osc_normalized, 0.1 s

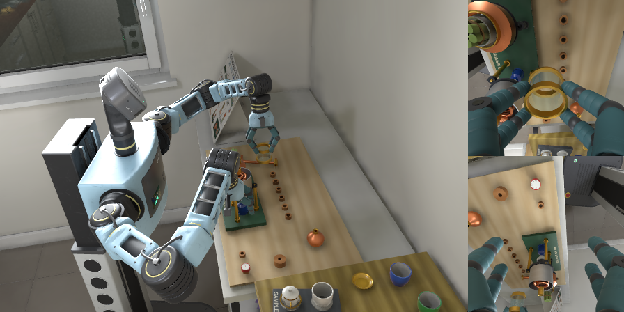R 349 -65 259, -3 34 -94, -100 -9 0, 99, tips 19 -58 131, 19 57 131, -19 58 131, -19 -58 131. L 425 258 241, 4 -17 -98, 99 16 1, 35, tips 19 25 130, 19 -26 130, -19 -25 130, -19 25 131. Base. Camera 521 -1026 1110, -13 81 -57, 99 10 -8

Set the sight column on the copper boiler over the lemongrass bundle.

[0.000, 0.000, 0.000, 0.000, 0.000, 0.000, -0.77, 0.000, 0.000, 0.000, 0.000, 0.000, 0.000, 0.000, 0.000, 0.000, 0.000, 0.000, 0.000, -0.107, 0.052, 0.028, 0.002, 0.001, -0.111, 0.65, 0.000, 0.000, 0.000, 0.000, 0.000, 0.000, 0.000, 0.000, 0.000, 0.000, 0.000, 0.000, 0.000, 0.000, 0.000]
